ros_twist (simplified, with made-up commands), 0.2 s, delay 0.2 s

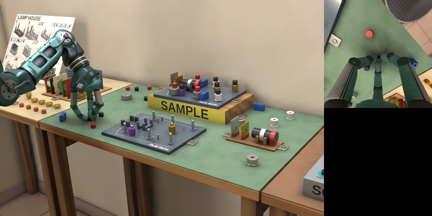R 471 -48 18, 0 0 -100, -10 99 0, 13, tips 0 -12 153, 14 8 153, -14 8 153. Base. Camera -397 -944 480, 77 54 -35, 56 -83 -6

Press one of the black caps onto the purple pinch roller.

twist: {linear: {x: -0.023, y: -0.097, z: 0.077}, angular: {x: 0.00, y: 0.00, z: 0.00}}
gripper: {position: 0.000}
thumb: {thumb_x: 0.000, thumb_y: 0.000, thumb_z: 0.000}
index: {index_x: 0.001, index_y: -0.002, index_z: 0.000}
middle: {middle_x: 0.006, middle_y: -0.005, middle_z: -0.006}
cmd_vel: {linear: {x: 0.000, y: 0.000}, angular: {z: 0.00}}
